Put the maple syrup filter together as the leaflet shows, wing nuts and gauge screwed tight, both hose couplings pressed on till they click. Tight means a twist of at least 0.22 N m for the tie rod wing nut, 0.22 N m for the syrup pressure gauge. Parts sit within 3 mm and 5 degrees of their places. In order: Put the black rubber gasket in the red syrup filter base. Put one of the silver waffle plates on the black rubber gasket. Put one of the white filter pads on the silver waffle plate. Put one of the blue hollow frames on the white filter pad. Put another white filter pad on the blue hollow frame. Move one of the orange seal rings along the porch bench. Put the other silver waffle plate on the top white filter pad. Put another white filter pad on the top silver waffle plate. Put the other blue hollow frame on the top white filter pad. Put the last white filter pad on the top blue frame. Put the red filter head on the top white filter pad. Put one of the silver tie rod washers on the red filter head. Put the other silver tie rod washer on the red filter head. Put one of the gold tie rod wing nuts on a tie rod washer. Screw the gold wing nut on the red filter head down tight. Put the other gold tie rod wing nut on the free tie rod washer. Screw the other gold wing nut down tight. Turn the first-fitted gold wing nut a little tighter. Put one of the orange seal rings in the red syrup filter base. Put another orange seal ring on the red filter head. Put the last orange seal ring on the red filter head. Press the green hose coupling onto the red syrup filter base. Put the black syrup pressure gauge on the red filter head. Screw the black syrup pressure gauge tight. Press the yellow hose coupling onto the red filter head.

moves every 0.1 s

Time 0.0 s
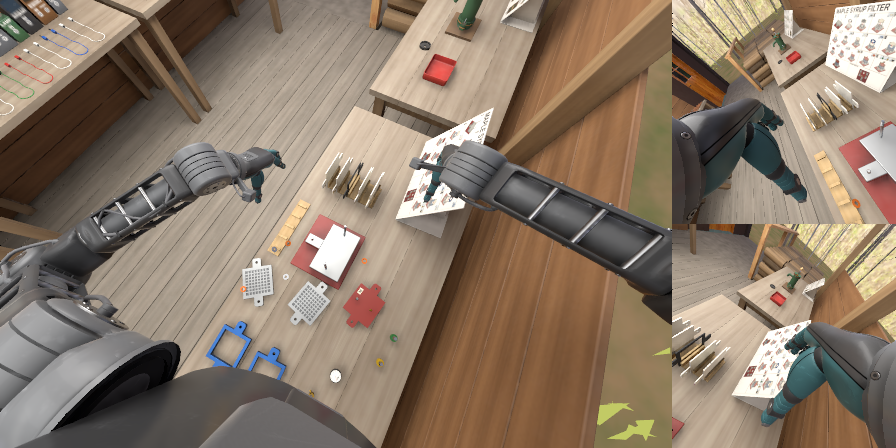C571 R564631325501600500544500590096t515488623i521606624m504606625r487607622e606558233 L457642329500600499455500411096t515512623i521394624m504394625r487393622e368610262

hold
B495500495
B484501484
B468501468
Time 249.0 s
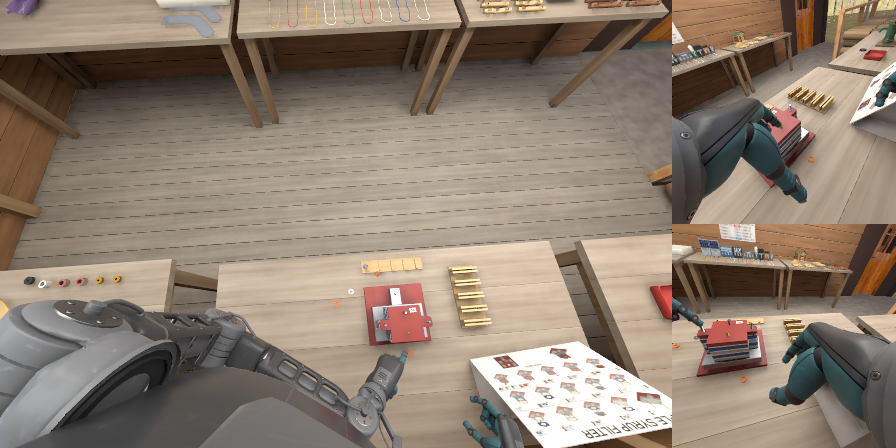C570 R591697186462590519544500590029t515516624i515577626m506543574r490540566e613568146 L543697209538591481455500411072t515513623i516395624m506457574r490460566e432649239

L497501507501502501500t500487501i499516499
L492502517502504503500t500487501i499514500
L485507530504507505500t500488500i500511498
L480512540506510506500t500491496i501511487
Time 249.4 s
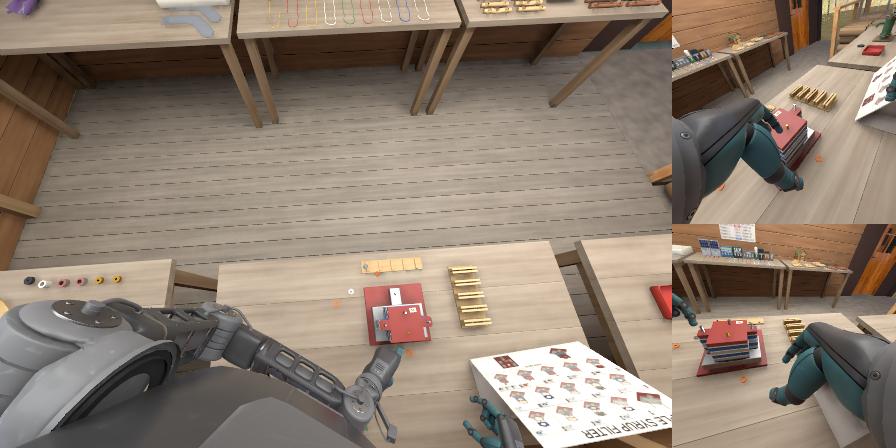C570 R591697186461590519544500590029t515516624i515577626m506543574r490540566e613568146 L539698216533593482450501413051t515499624i515410624m506457574r490460566e429649244

L478518546507511507500t500489489i501513484e481495541
L478523546506511508500t500488483i501510486
L478529544506511508500t501491486i501509494
L478533542506511507500t501489492i500503499
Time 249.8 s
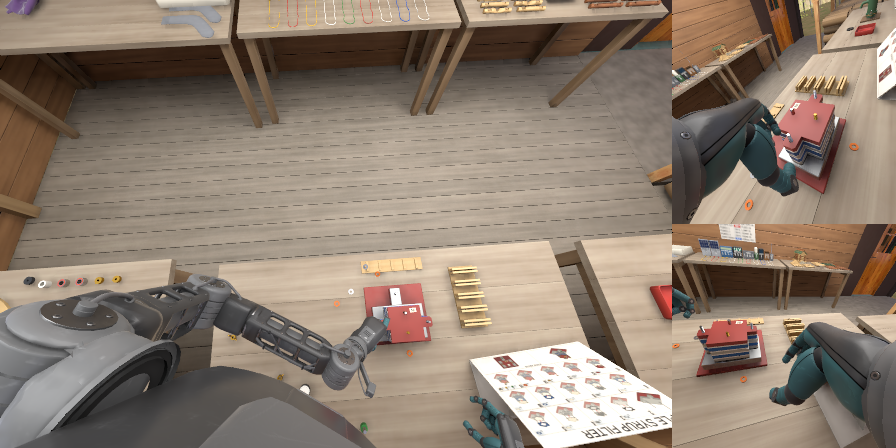C570 R591697186462590519544500590029t515516624i515577626m506543574r490540566e613568146 L530708235520597487437503423029t516485609i516425608m506457574r490460566e421646260

L480535541506511506500t500498499i500501499e490490529
L481537540505510506500t500495498i501506498m500500499r500500499e494490526
L482539538505509506500t500498499i500503500m500499500r500501500e497492521
L481541536505509506500t500499499i500502500r500501500e500494516
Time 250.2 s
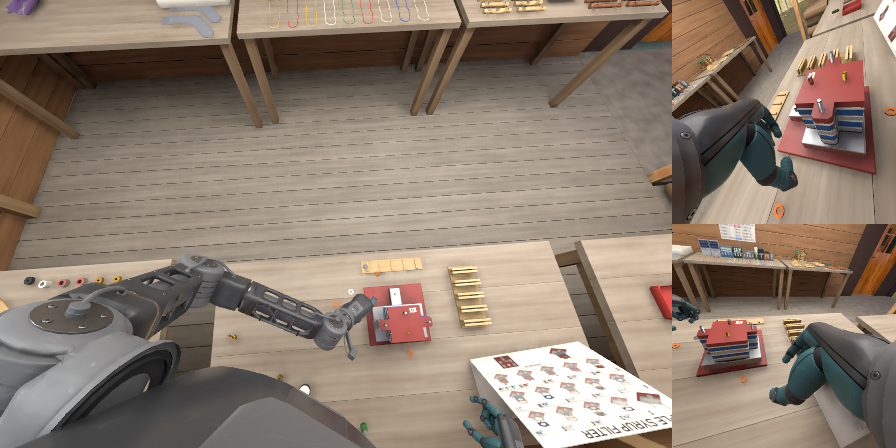C570 R591697180462590519544500590029t515516624i515577626m506543574r490540566e613567140 L522721244511599492427503432021t516479607i517429607m506457574r490460566e418642264

L483541534505508506500t501493498i501505498m500500498r500500498e503496512
L484541532504508505500t500501500i500501500m500500501r500499500e506497508
L488534525503507504500t501497499i501503499m500500499r500499499e508499505
L491524517503504503500t500502501i499496502m500500502r500500502e506499503
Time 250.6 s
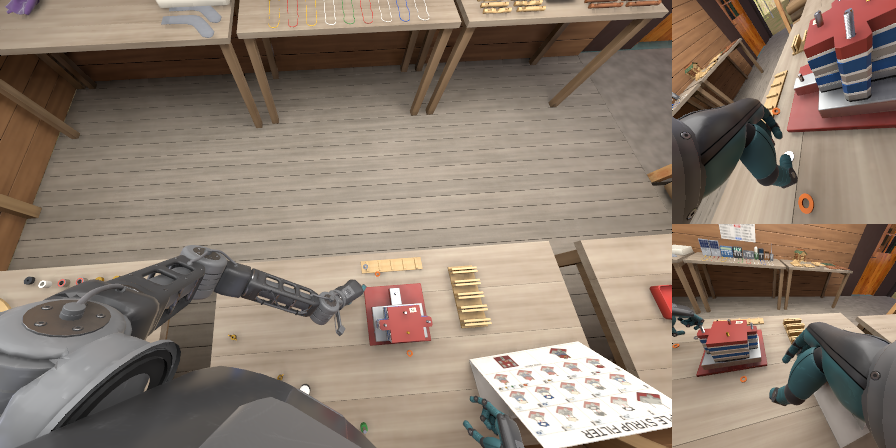C570 R591697186462590519544500590029t515516624i515577626m506543574r490540566e613568146 L514741265502600498418501443017t517477606i517432607m506456574r490460565e420641274

L495513509502502502500m500500501r500500501e504500501
L498506504i499497501
L500502502
L500501500
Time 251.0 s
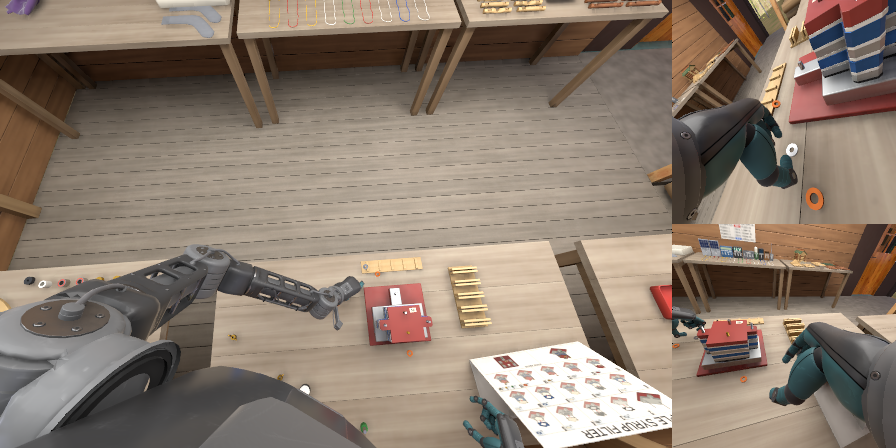C570 R591697186462590519544500590029t515516624i515577626m506543574r490540566e613568146 L513744268500600500417500444019t517477606i517429608m506456574r490460566e422641274

hold
hold
hold
L503506502
L505512503
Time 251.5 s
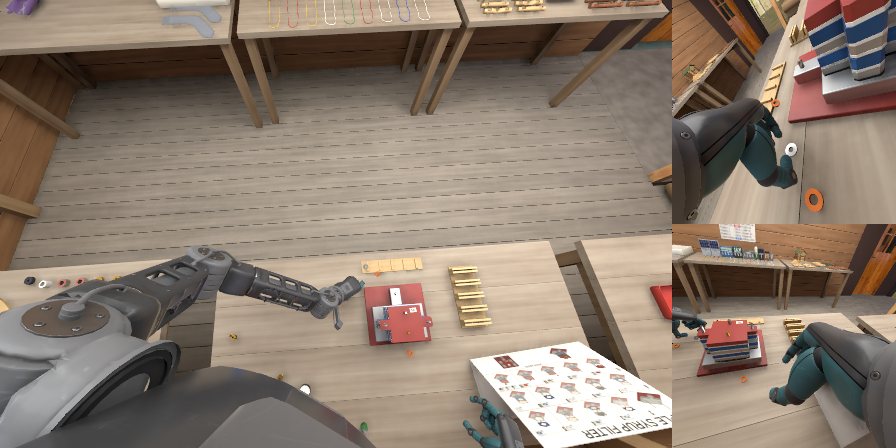C570 R591697186461590519544500590029t515516624i515577626m506543574r490540566e613568146 L514746269500600500417500444019t517477606i517429608m506456574r490460566e422642274

L505513502
L502510501
L500506501
hold
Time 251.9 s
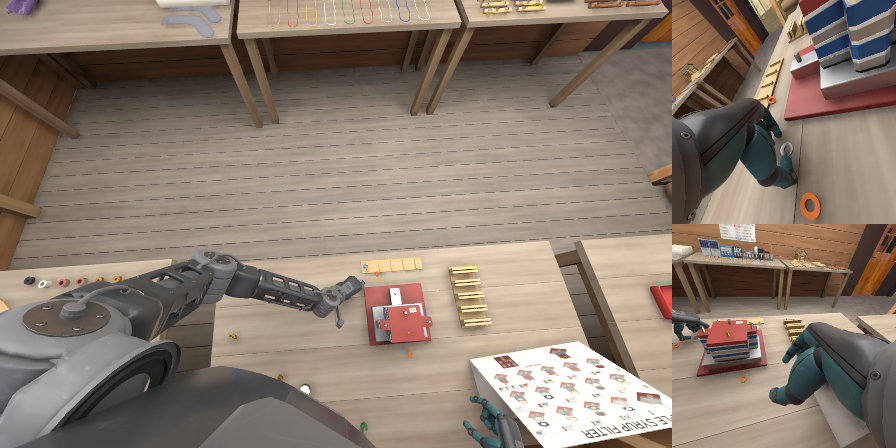C570 R591697186462590519544500590029t515516624i515577626m506543574r490540566e613568146 L514750269500600500417500444019t517477606i517429608m506456574r490460566e426643272

hold
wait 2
L500502500
L501503499
L501504499
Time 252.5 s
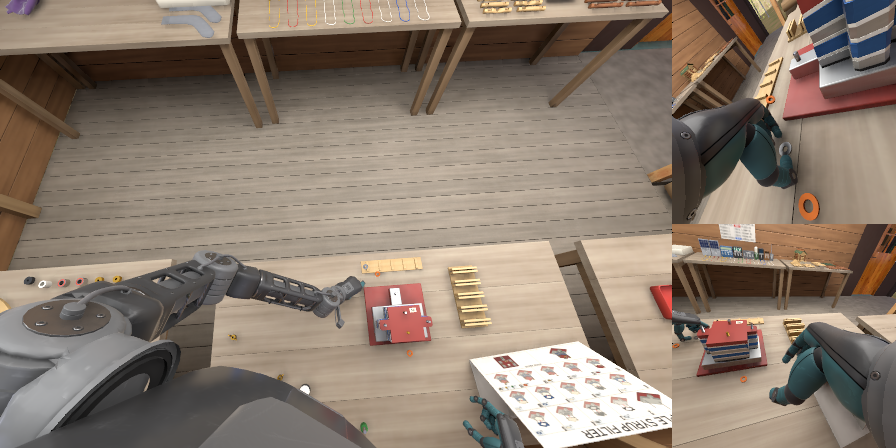C570 R591697186462590519544500590029t515516624i515577626m506543574r490540566e613568146 L515751269500600500417500444019t517477606i517429608m506456574r490460566e426643271

L500504500
L499505500
L500505500
L500500500
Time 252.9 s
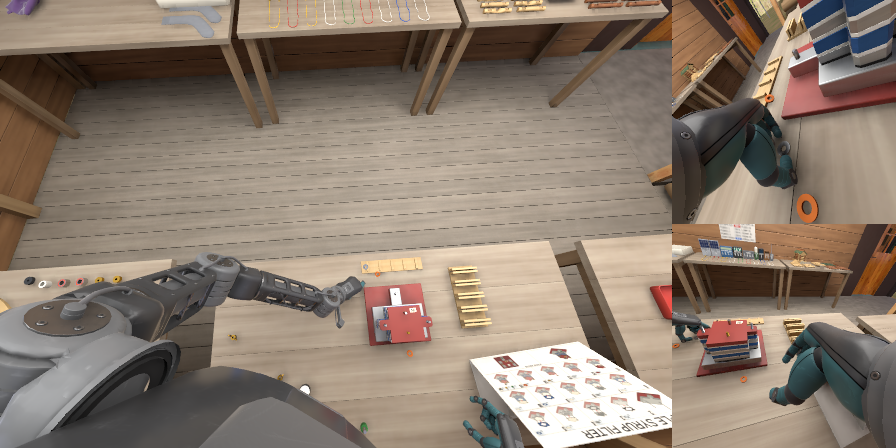C570 R591697180461590519544500590029t515516624i515577626m506543574r490540566e613567140 L515752263500600500417500444019t517477606i517430607m506456574r490460566e427643264

L499499499
hold
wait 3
Lt501495500i501504500
Li501505500
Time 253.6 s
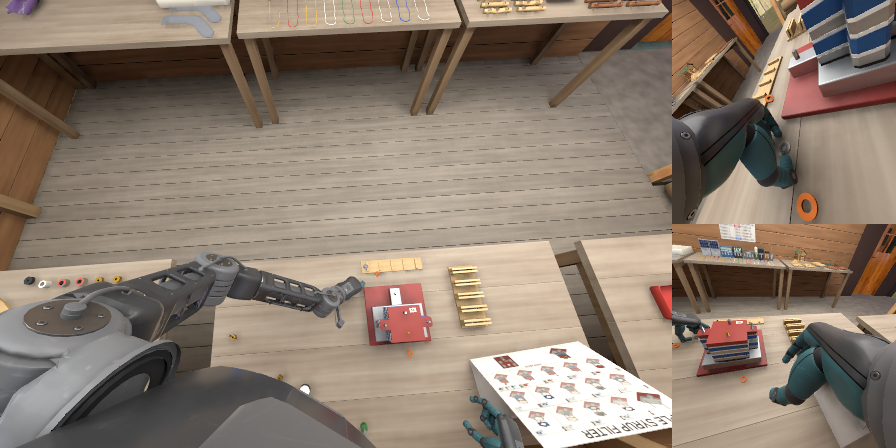C570 R591697186462590519544500590029t515516624i515577626m506543574r490540566e613568146 L515752269500600500417500444018t517476606i517430607m506456574r490460566e427643270

hold
Li500505500
Lt500499500i500505500
Lt500499500i500505500
